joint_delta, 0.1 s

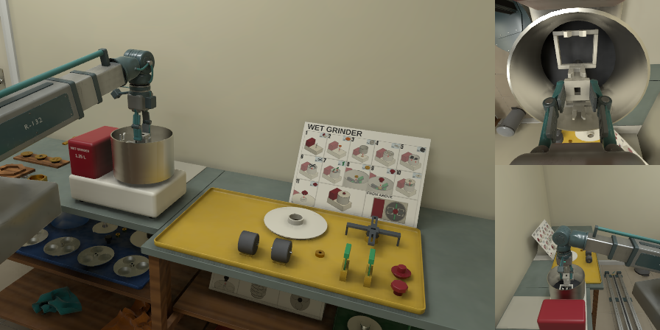R joints -72 102 56 86 0 -102 -96, 235 558 244, 0 0 -100, 21 98 0, 35. Torso joints 637. Base. Camera 722 -640 654, -11 92 -37, 99 14 5

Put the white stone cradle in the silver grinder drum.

R499497500500500503502465 B500500500
